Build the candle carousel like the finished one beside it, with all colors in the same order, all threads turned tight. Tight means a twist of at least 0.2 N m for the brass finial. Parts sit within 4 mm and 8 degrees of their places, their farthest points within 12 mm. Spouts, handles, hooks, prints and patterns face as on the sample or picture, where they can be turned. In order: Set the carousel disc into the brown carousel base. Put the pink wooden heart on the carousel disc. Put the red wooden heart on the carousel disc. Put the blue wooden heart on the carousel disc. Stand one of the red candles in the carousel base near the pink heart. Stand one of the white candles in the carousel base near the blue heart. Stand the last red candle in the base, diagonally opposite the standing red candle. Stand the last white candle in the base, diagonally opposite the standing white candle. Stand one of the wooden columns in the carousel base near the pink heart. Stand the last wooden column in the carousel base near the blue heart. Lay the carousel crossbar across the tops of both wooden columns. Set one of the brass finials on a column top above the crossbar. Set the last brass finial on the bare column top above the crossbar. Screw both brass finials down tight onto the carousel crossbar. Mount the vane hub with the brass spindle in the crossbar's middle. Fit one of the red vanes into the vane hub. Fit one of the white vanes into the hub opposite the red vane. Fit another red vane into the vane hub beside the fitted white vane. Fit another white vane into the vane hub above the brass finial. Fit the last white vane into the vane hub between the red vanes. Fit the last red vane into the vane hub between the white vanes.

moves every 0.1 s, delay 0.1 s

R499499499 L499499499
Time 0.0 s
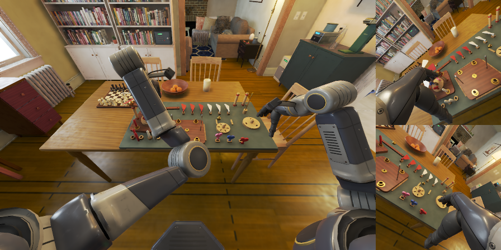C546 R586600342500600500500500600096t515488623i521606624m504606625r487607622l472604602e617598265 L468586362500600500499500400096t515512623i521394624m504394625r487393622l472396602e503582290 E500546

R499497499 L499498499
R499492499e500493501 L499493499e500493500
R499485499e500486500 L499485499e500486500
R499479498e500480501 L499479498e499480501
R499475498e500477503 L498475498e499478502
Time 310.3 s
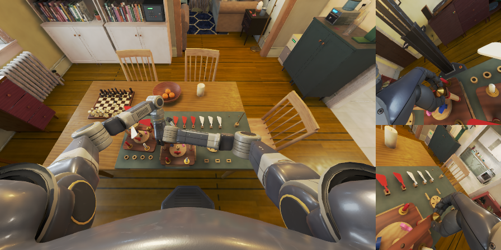C558 R509674326500600500588500547020t516528624i524562626m506563626r490543556l478542551e559614293 L464674327500600499481501598020t514471624i523436625m506437625r490457555l478458551e420603295 E500558

Rt499500500i499500500m500500501 Lt500501500i500501500m500501500
R500499499500497500500t500499500i500501500m500502500e501496504 L500499498500498500500t500501500i500498500m500499500
R500499499500494500500t500497500i500503500m500503500 L500499499500495500500t500502500i500497500m500497500
R500499499500483500500t500496500i500503500m500504500 L500500499501481500500t500503500i500496500m500496500
R500499500500472500500t500495500i500508500m500507500r500499502l500499501 L500500498501465500500t500505500i500496500m500493500r500501502l500501501
R500499500501467501500t500497500i500506499m500505499r501497503l500499503e528491504 L500499498500457500500t501504500i500497500r501504503l501502505e480515471
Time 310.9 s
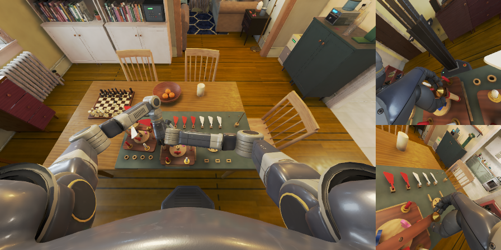C558 R509674326500600500578500562028t516524624i524567626m507568626r490543556l478542551e561613294 L464674327500600500461500592027t514475624i524432625m506433626r490457556l478458551e419604293 E500558

R500499499501466501500r500498506 L500499499500455500500i500498500r500501505l500501503
R501500499500466500500r500499504l501499505 L501499499500456500500r500501504l501501505
R501500499500466500500i499500500r500500503e529482506 L501499499500459500500i500499500m501500499r500500506l501501504e489519460
R501499500500467500500r500500502l500500503 L501499499500462500500
R501499500500468500500r500500502l500500502e527476507 L501499499500464500500r500500502l500500502
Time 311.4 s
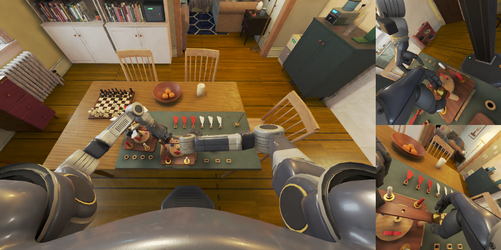C558 R509674326500600500525500597035t515522624i524572625m507572625r490540562l478540557e577607296 L464674327500600500406500535034t515478624i524429625m506428625r490460563l479461558e410614273 E500558

R501499499500467500500r500500502 L501499499500466500500r500500502l500500501
R501499499500466500500r500500502e524471507 L501499498500469500500
R500499499500464501500r500500502l501500501 L501499499500481500500
R500499499500465501500e516466509
R501500500499478501500l500499501
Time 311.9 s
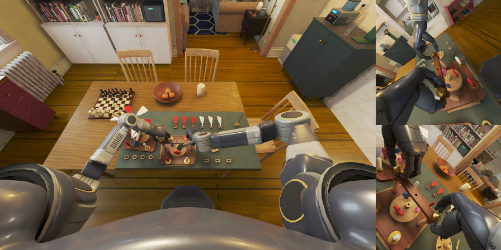C558 R509674327500600501462500592035t515522624i523572625m507572625r490540565l479540559e590593300 L464674328500600500401500486034t515478624i524429625m507428625r490460566l479461559e412623255 E500558

L500500499
R499499499
hold
Rl501500500
hold
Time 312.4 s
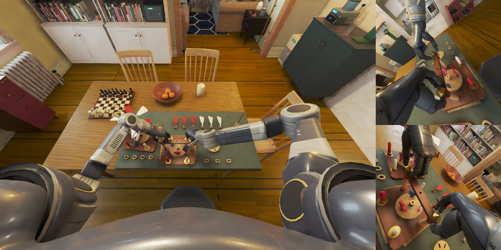C558 R509674326500600500450500587035t515522624i523572625m507572625r490540566l478539560e592586302 L464674327500600500401500486034t515478624i524429625m507428625r490460566l479461559e412623255 E500558

Rt500505500i500496500m500495500 Lt500496500i500504500m500504500
L500500499
Ri500496500m500495500 L500500499t500496500i500504500m500504500
Rt499504500i500496500m500495500 Lt500497500i500504500m500504500
Rt499499500i500496500m500495500 Lt500497500i500504500m500504500
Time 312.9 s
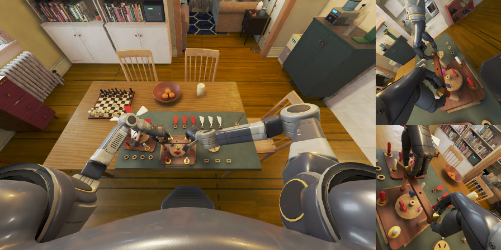C558 R509674326499600499450500587026t515526624i523567625m507566625r490540566l479539560e592586302 L464674327500600500401500486026t515474624i524433625m507433625r490460566l479461559e412623255 E500558

Ri500496500m500495500 Lt500497500i500504500m500504500
Ri500496500m500500499 Lt500501500i500501500m500499500
Ri500496500m500501499 Lt500496499i500502499m500501499r500500499
Rt500501500i500499500m500499500 Lt501491498i499503499m500503499r500500497l500500498
Rt501506499i500499499m500496499l500500499 Lt501490498i499504499l501500497
Rt501507499i500498499m500495499r500500497l500500497 Lt500493498r500500497
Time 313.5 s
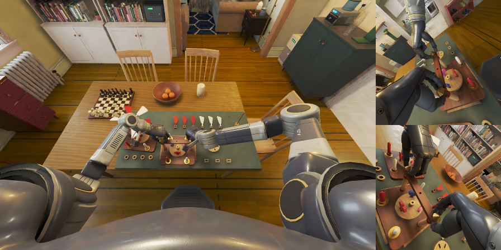C558 R509674326499600500450500587023t515525624i524562626m507564625r490540566l479539560e592586302 L464674327500600500401500486021t515472624i524435625m507435625r490460564l479461558e412623255 E500558

Lr500500497l501499498
Rt500506499i499497499r500500497l501500497 Li500505499m500504499r500500497l500500498
Rt500507498m499495498r500500497l501501498 Lt500493499r500500497l500500498
R501500499501509500500l501501498 L501500498500507500500r500500497l500500498
R501500499501525500500r500500497l500500498e490525493 L500500498500520500500t501492498i499504499l500499498e491487525
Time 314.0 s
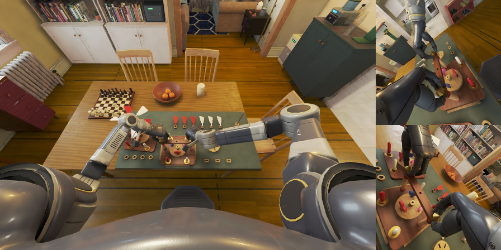C558 R509674326499600500452500588021t515527624i523562625m506563625r490540561l479540555e592586302 L464674327500600500401500487021t515472624i524436625m507436625r490460560l479460554e412623255 E500558

R501500499500535500500i500497499l500500498 L500500499500530500500t501491498r500499498l500499498
R500500499500537499500i500496499r500501497l500500498 L500500499500534500500t501490498i499504499l500499498
R501499499500535499500l500501498e474529494 L500500499500536500500t501490497i499505498m499504498r499499499
R501499498500533500500t501509498 L500500498500538500500r499499499l500499499
R501500498500533500500t502510498i499496499m500494498r500501499l500501499 L500500498500541500500
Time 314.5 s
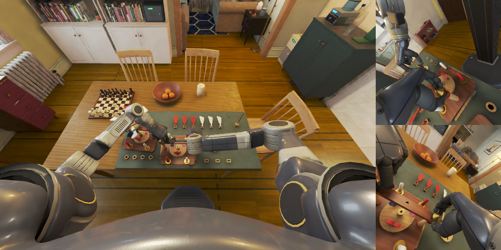C558 R509674327500600500512500599020t514527624i524562625m506563625r490541558l479540552e583602297 L464674327500600500411500545020t515471624i524436625m506436625r490459557l478459551e409615272 E500558

R501500498500533499500l500501499e470519495 L501500499500544500500i499506499r500499499e516478543
R500499498500533499500i499495499r499501499 L500499499500546500500
R500499498500533500500r499501499 L500499498500547500500
R500500498500534500500e471509497 L500500498500536500500
R500500498500535500500 L500499499500517500500
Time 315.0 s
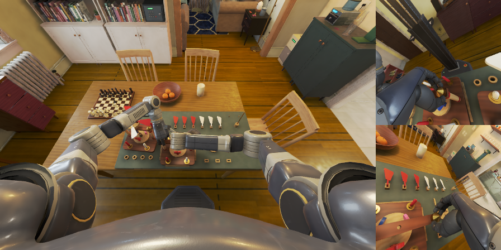C558 R509674326500600500569500573020t515528624i524562625m506563625r490542556l478542551e568613293 L464674327500600499473501596020t515471624i523436625m506436624r490458556l478458551e418605293 E500558

R500499498500527500500
R500500498500513500500
R500500498 L500499498501500500500
hold
hold
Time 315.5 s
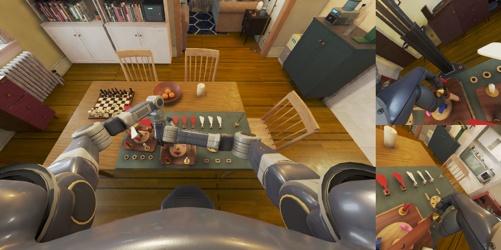C558 R509674326500600500588500547020t516528624i524562625m506563625r490542556l478542551e559615293 L464674327500600500481500598020t515471624i523436625m506436624r490458556l478458551e421603295 E500558

R500500498500498500500t500505499i499497499m500497499 Lt500495499i500503499m500502499
Rt499500500i500500501m500500501 L500499499500499500500t500499500i500499500m500501500
R500499499500497500500t500498500i500501500m500502500 L500500499500498500500t500501500i500498500m500498500
R500500499500494500500t500497500i500502500m500503500 L500500499500495500500t500503500i500497500m500497500
R500500500500484501500t500496500i500503499m500504499e513496503 L500499499500481500500t500504500i500496500m500496500e491504491
R500499500500472501500t500496500i500508500m500506500r500499502l500499501 L501499499500465500500m500496500
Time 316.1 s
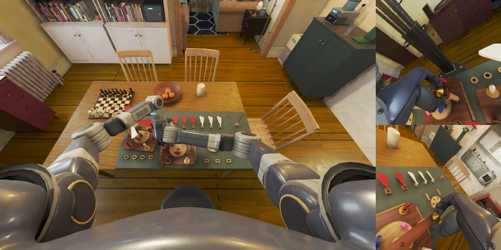C558 R509674326500600500586499551024t516526624i524565626m506565626r490542556l478542551e560615293 L464674327500600500477500597024t515473624i524434625m506434625r490458556l478458551e420604295 E500558

R500499500500466500500t500498500i500507500m500505500r501497503l500499504 L501500498500457500500i500496500r500500503l501502502
R500499499500466500500i499504500r500499506l500499503e529489505 L501499498501455500500t500502500m500498500r500501504l501502503e480517464
R501499499500466500500r500500504l501499505 L500499499501456500500r500503504l500502506
R501499499501467500500i500499500r500499503l501499504e530482506 L500499499500459500500m501499501r500501505
R501500499500467500500r500500502l501499504 L501499499500461500500r500500504l500501503
